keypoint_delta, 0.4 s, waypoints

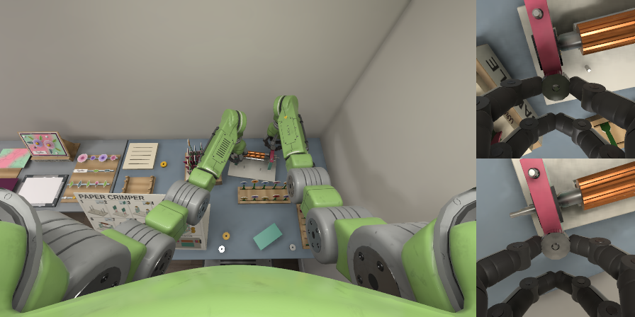R 170 784 488, 0 100 0, -92 0 40, 17, tips 18 -16 146, 18 17 146, -18 4 146, -18 -5 145. L -16 784 422, 0 100 0, 92 0 -40, 17, tips 19 16 145, 18 -17 145, -18 -4 145, -18 5 145. Base. Head 0 62. Camera 895, 0 88 47, 100 0 0

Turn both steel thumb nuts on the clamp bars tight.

R504499497482500502517500500t500532482i500457471m500459465r500539468 L495499502483500503517500501t500470483i500541473m500539469r500461469 B500500500
